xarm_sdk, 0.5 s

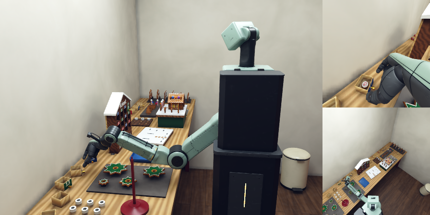R 63 810 928, -25 51 -82, 89 45 0, 47, tips 20 11 149, 19 101 150, 8 52 90, -13 49 80. Base. Camera -1214 137 1611, 94 18 -28, 18 -98 -2
arm.set_servo_cartesian([63.0, 809.5, 928.4, 179.7, -34.8, 116.7])
arm.set_gripper_position(348)
arm.move_thumb(19.9, 10.7, 148.6)
arm.move_index(19.5, 101.4, 149.9)
arm.move_middle(7.8, 52.5, 89.5)
arm.move_ring(-13.4, 48.7, 79.9)
base.move(0.0, 0.0, 0.0)

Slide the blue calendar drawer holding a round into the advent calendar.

arm.set_servo_cartesian([59.4, 820.5, 919.7, 179.8, -34.8, 116.2])
arm.set_gripper_position(350)
arm.move_thumb(19.8, 10.4, 148.6)
arm.move_index(19.5, 102.0, 149.8)
arm.move_middle(7.8, 52.5, 89.6)
arm.move_ring(-13.4, 48.8, 79.9)
base.move(-0.2, 0.0, 0.0)
